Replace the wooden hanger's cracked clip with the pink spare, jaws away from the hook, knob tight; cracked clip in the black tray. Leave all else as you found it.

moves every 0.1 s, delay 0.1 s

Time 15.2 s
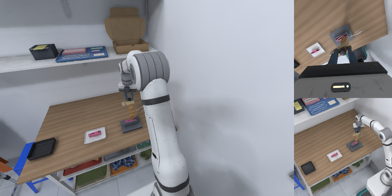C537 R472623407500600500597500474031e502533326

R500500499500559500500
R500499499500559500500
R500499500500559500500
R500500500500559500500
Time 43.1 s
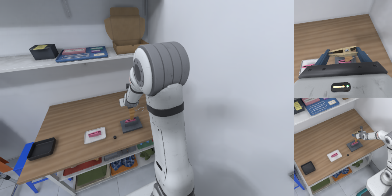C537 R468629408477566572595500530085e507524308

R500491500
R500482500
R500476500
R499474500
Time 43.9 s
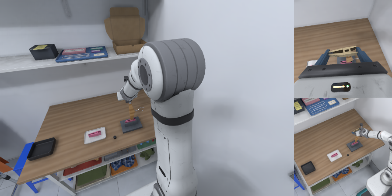C537 R464616406477566572595500531085e510521299

R456507480500496498500
R450512477500495498500
R448513477499495498500
R449514477499496498500
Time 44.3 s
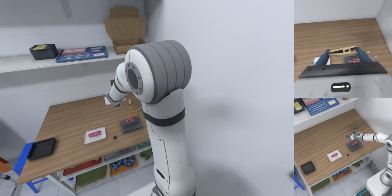C537 R445620397474567570593497537085e503522300

R449513477500496498500
R449514476500496498500
R449514476500497498500
R450515477500497498500
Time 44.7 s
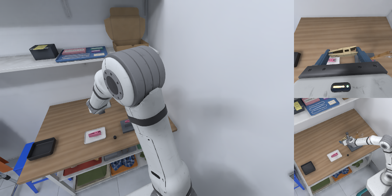C537 R424626388473568569591494541085e491526302

R450515477500497498500
R450515477500498498500
R450515477501498498500
R450516478501499498500
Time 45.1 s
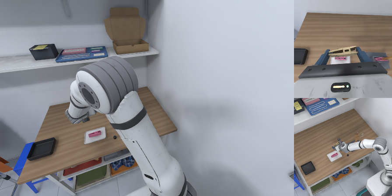C537 R403632379474568568590491544085e478532302

R450517478501499499500
R450517477501500499500
R451517477
R451517477
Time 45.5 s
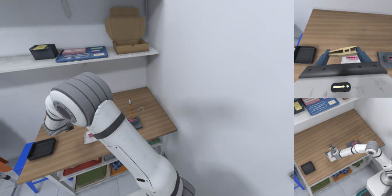C537 R383639370475568569589489543085e462541301

R451518478501501500500
R452518478501501501500
R452518478501502501500
R452518478500502502500
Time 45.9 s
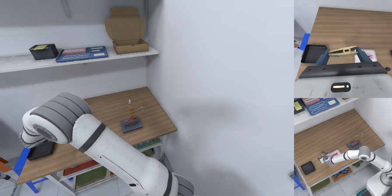C537 R363646361476567570590489541085e448554298

R451519478500502503500
R451520478500502504500
R452520478500503505500
R453519478499503506500
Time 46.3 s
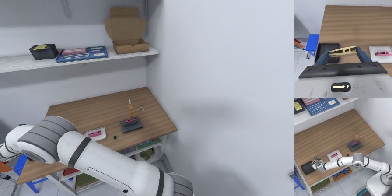C537 R342654352476566571592493538085e435571294

R457518480499503506500
R467513486499502505500
R478509491
R490503496500500502500
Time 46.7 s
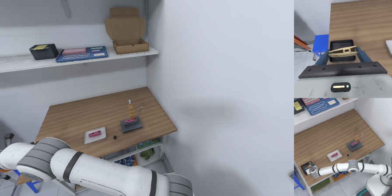C537 R328660346475566571594499535085e428587291

hold
R500499500
hold
hold
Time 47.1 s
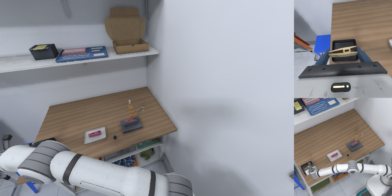C537 R327661346474565571594500535085e427588290

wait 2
R499505504
R498511509
R496521517
R494527523
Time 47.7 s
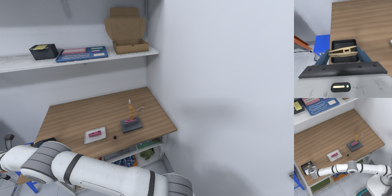C537 R326665349474566571594500534085e426593292

R494532522
R496533517
R498531510
R499529504
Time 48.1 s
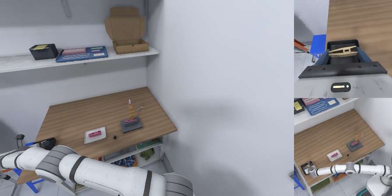C537 R324678357474566571594500534085e425608296

R500523500
R500517499
R500509500
R500506500
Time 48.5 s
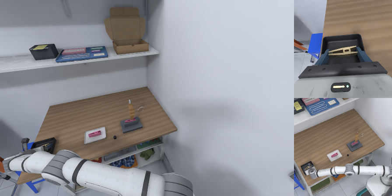C537 R324685357473565571594501535085e424614297

hold
hold
R501503500500500499510
R501503500500500499505
hold
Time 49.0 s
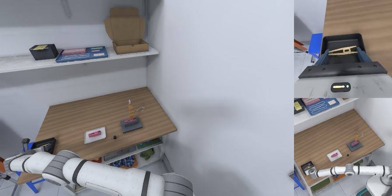C537 R324686357473565571594501535086e424615297

hold
hold
hold
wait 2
R501494499
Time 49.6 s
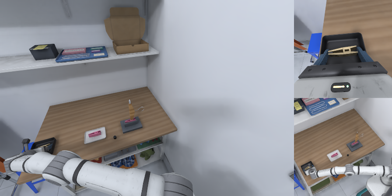C537 R324686357474565571594500535090e424615297

R501486498
R503474496
R508468496501500499520
R519470500502501498500
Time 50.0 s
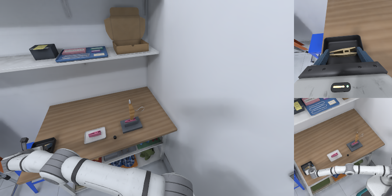C537 R325679356474565571594500535090e425604296

R531480505503501496500
R542490511505501496500
R550495515505500496500
R556498516504500496500
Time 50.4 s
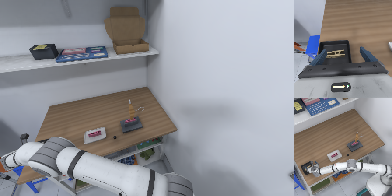C537 R339672358477562575594494534110e430585297

R557498517503499497500
R557499516502499499500
R557499516501499500500
R557499515
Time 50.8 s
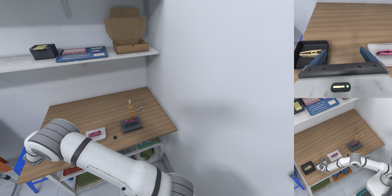C537 R365671366477560577593490536110e438569301

R556499515499500501500
R556499516497500502500
R556500516495501502500
R555500515495501503500
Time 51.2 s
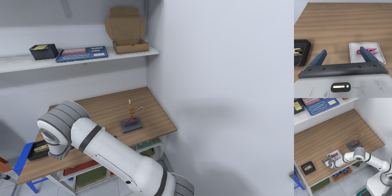C537 R385671371475561575593493537110e448558308

R551500513495502503500
R539500510495502502500
R525500507497502501500
R512500503499501501500
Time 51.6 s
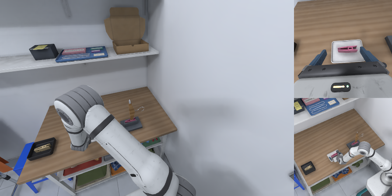C537 R403671375474565571594499535110e456551313

hold
hold
hold
hold
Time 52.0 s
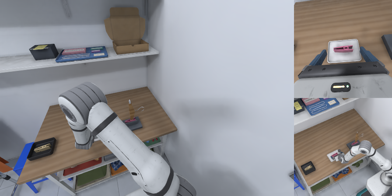C537 R406671376474565571594500534110e457551313

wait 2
R499505502
R498512505500500500492
R497522509
R496528513
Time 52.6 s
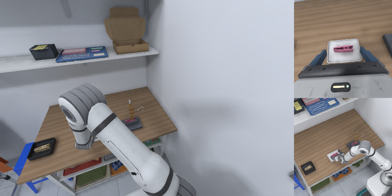C537 R405676378474565571594500534104e455555315

R495528514
R495522514
R496513510
R498507507499500500460
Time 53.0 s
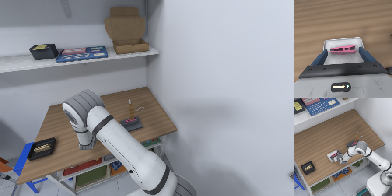C537 R403685383474565571594500534102e451564321

R499503504499500500460
R500501501500500500460
R500500500500500500460
R500500500500500500490
